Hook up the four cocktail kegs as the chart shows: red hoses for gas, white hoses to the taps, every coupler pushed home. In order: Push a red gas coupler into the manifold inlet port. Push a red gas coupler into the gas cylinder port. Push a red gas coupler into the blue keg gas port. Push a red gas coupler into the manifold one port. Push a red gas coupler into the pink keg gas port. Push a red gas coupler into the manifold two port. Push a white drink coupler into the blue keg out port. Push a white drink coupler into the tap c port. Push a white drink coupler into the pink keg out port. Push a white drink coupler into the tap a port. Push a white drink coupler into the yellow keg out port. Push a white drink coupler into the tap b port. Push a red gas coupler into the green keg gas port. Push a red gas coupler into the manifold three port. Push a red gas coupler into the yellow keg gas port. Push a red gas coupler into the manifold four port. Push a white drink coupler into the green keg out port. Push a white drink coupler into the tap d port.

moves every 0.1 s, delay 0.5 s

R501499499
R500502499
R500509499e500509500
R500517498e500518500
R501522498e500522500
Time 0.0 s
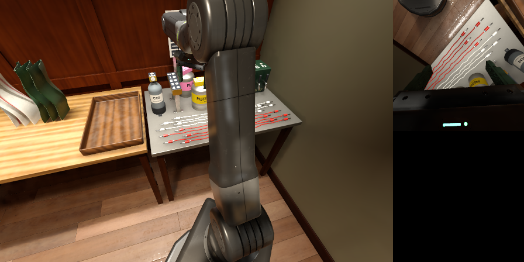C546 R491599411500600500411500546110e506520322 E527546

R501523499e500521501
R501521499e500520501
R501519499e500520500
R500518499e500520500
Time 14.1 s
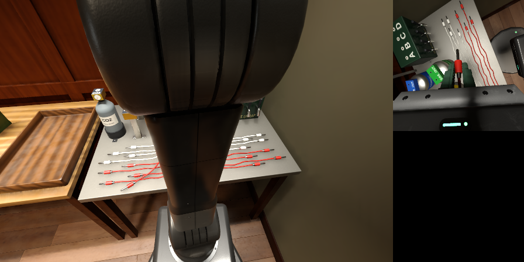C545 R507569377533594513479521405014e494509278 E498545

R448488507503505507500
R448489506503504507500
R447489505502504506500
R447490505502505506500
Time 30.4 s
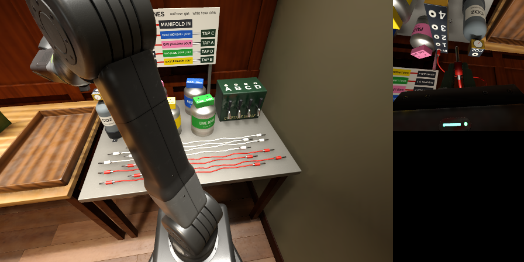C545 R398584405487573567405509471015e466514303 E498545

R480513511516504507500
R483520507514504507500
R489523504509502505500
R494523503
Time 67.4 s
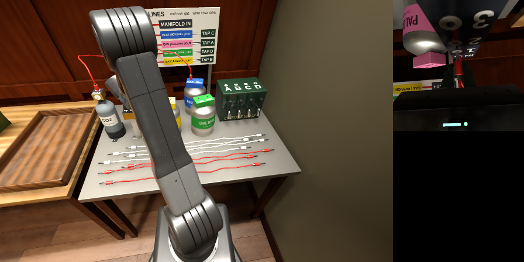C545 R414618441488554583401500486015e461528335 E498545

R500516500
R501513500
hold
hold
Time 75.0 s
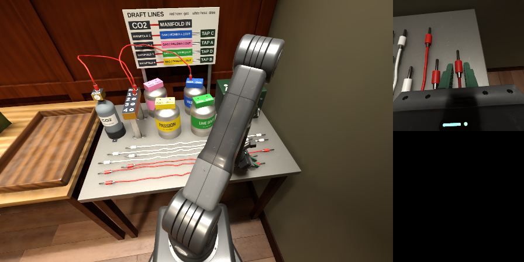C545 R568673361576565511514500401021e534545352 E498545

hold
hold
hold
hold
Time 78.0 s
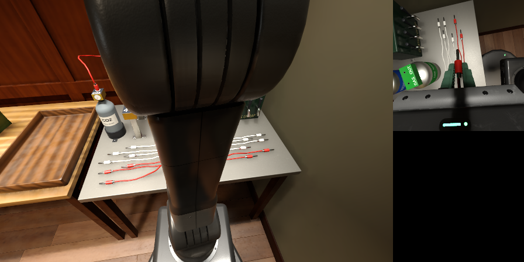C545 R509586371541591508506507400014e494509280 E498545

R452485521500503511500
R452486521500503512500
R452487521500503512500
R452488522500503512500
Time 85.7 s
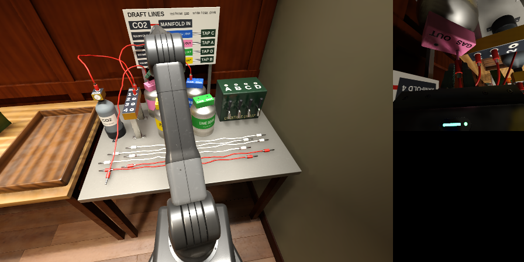C545 R428613461433573514479500402014e475545362 E498545

hold
R500506499
R500513499
R500517499
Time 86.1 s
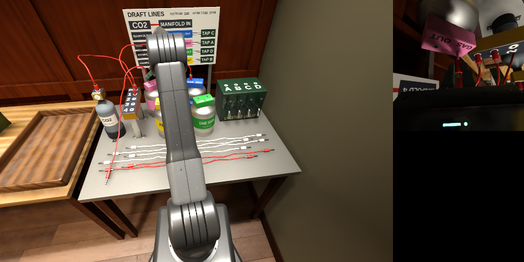C545 R429613461432572514479500402014e476546362 E498545

R501517499
R501519499
R501517500
R501512499
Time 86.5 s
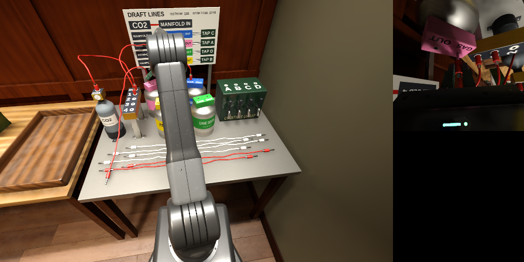C545 R428614461432572515479500402014e475546362 E498545

hold
hold
R500507499
R500502499
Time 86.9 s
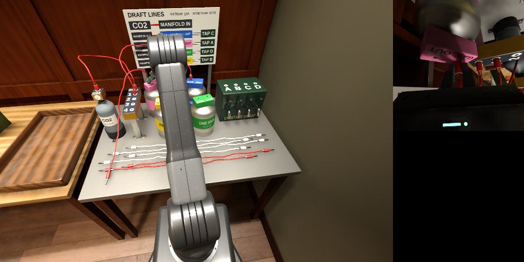C545 R428619462431571515479500402015e475547364 E498545

R500500499
R501498499
hold
R501497499
hold
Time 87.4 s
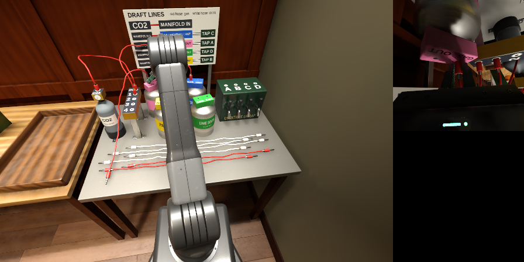C545 R428619461431571515479500402014e475547364 E498545

hold
R501497499500500500512
hold
hold
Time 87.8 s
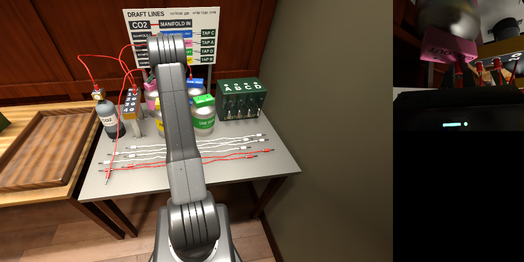C545 R428619461432572514479500402014e475547363 E498545

hold
hold
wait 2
R500500499
hold
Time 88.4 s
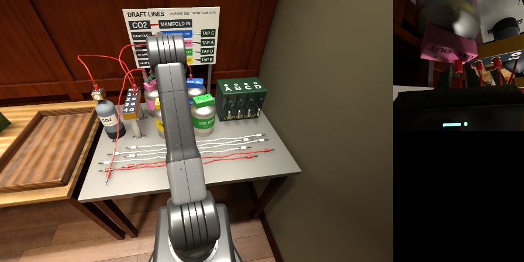C545 R429618461432572514479500402026e475547363 E498545

hold
hold
R507492498
R514483497
R518469498500501499500
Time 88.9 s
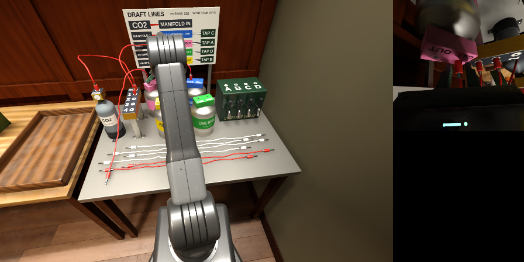C545 R428619461432572514479500402026e475547363 E498545

R516459500498502498500
R506457502494505495500
R494461502491509492500
R486468492489510490500
R484476479489510490494
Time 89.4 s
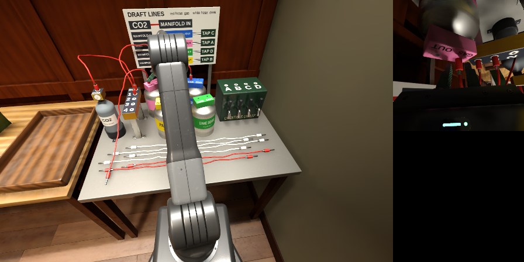C545 R432614460433572514479500402026e478544361 E498545

R486487465489511490500
R488497454489511490500
R489504448490510490500
R490510447490509491500
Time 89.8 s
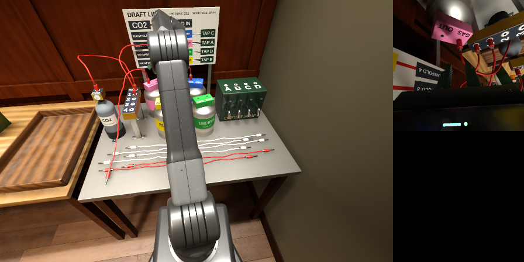C545 R433596461441580513469492405026e474543359 E498545

R489515449490509491500
R488519450489509490500
R487523452489509490500
R486525454490510491500
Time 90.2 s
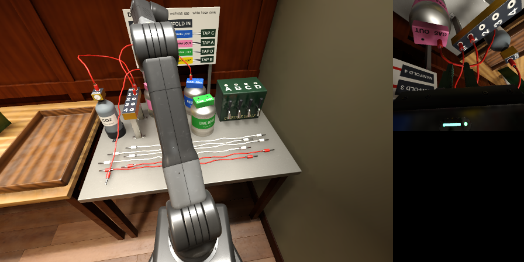C545 R428592448454588508454484413020e470536350 E498545

R486527455490510491500
R486528455490509491500
R486530456490509491500
R486530457490509491500
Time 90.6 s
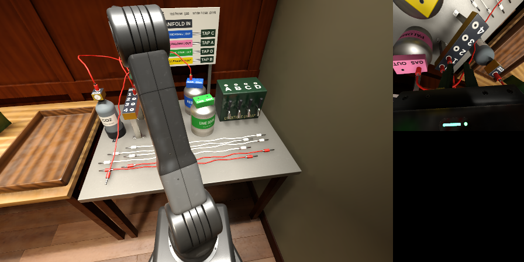C545 R422599422470595498437478425020e466526335 E498545

R486530457490509492500
R487531457490509492500
R487531457490509492500
R487531457490509491500
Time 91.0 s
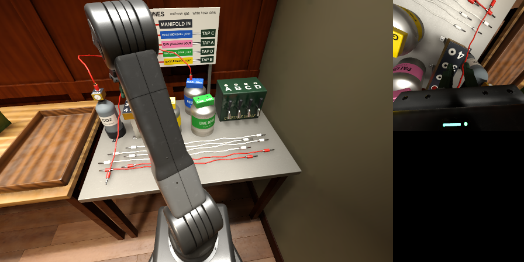C545 R415612403482598487424478439020e460525329 E498545

R487532459490509491500
R486534461490509491500
R485536467489510491500
R484537474489511491500
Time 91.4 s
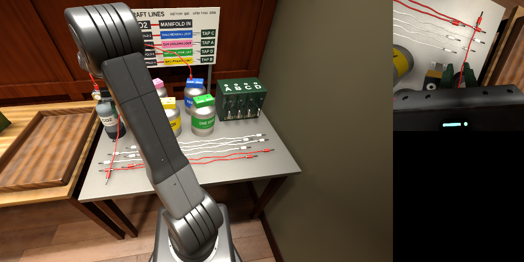C545 R409626384492596474413481454020e453527327 E498545

R484537483489511491500
R485536488489510491500
R490534487492507494500
R495529484496504497500
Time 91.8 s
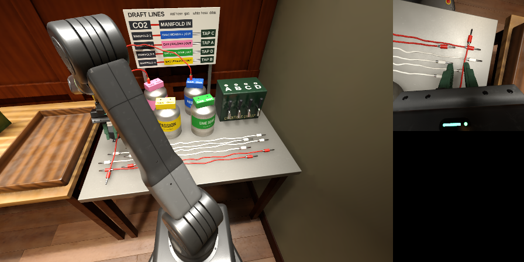C545 R402642367501592460406488469020e443533329 E498545

R499516488
R500504496
R500499500500500500500
hold
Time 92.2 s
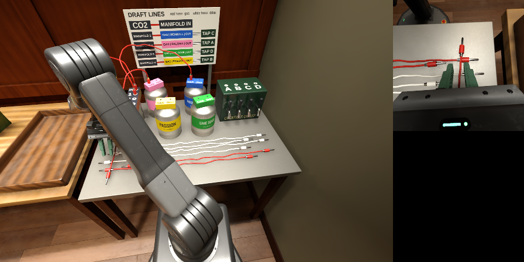C545 R395658359507583445401498486020e431547337 E498545

R501499500
hold
hold
hold
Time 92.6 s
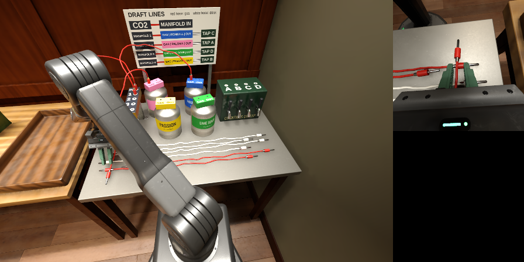C545 R394665356507582443401500488020e429549337 E498545

hold
R502499499
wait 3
R502506489500504500500
R504513479500507500500
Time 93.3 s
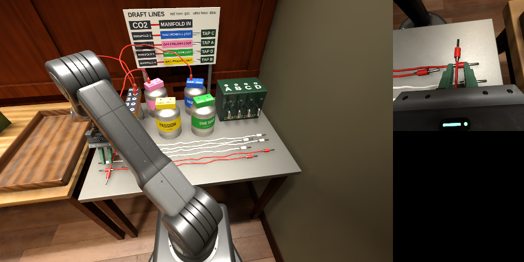C545 R394665356507582443401500488020e429549337 E498545

R504515480500507500500
R503514485500506501500
R502512489
R501509492
R501505496
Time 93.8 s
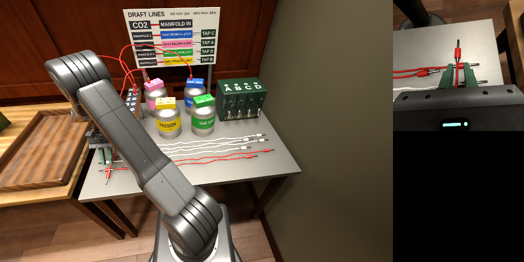C545 R395667353505582443400500492020e429548336 E498545

hold
hold
R501499499501500500480
hold
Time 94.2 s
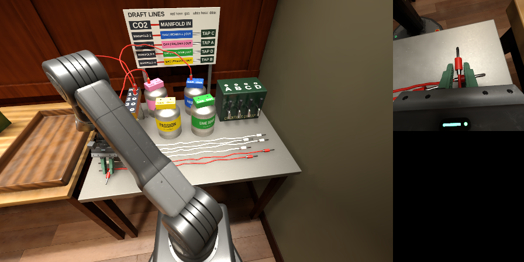C545 R396673347500582442400499499020e428549336 E498545

R501499499500500500500
hold
hold
hold
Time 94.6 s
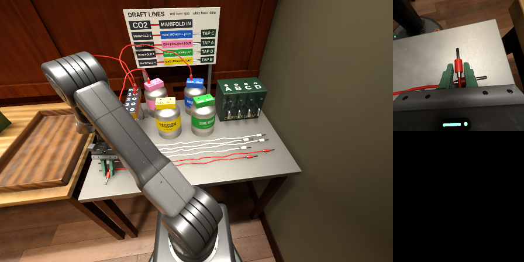C545 R396674346500582443400500499020e428549336 E498545

R501485502
R503470504
R506461510503500500500
R509458516507500500500
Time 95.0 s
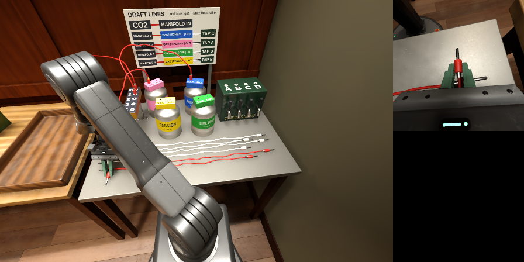C545 R396674346500582443400500499015e428549336 E498545

R512458522510499501500
R515460526512499501500
R518461529514499501500
R519462530515499501500
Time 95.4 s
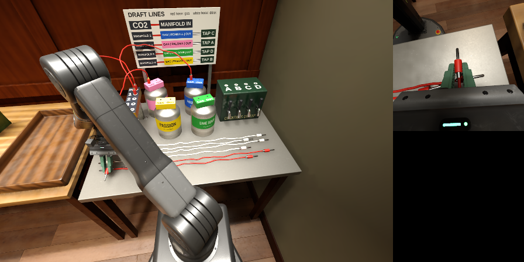C545 R397663349500583444400500499015e433543333 E498545

R520464531516499501500
R522465531517498501500
R523465531518498501500
R523466532518499501500
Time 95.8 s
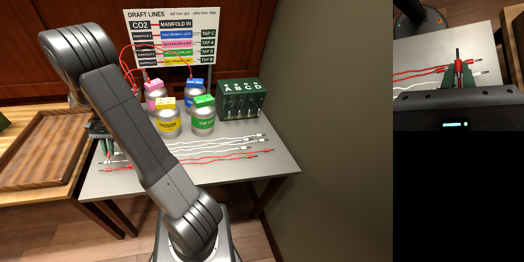C545 R403645360499592460400498498015e445531326 E498545

R523467533518499501500
R523468533518499501500
R523468533518499501500
R522469532518499501500
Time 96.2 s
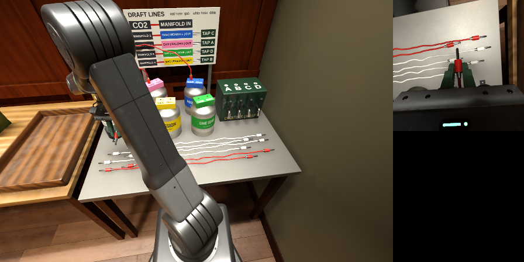C545 R412629375498599484400497495015e457522318 E498545

R522471532518499501500
R520472532517499501500
R518473532517499501500
R515475532518499501500
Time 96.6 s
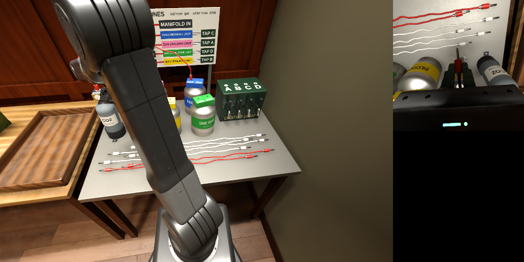C545 R422615389496599511400497492015e467516312 E498545

R507481532518499502500
R497488533518499502500
R483500533518499501500
R471509532517499501500
